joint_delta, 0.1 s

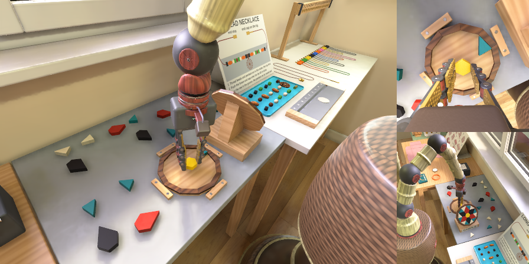R joints -51 24 30 104 0 21 57, 343 383 805, 0 0 -100, -12 -99 0, 32. Torso joints 223. Camera 7 527 1202, 69 -33 -64, -39 -92 5

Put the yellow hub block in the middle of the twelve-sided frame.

R500508504496500491500497
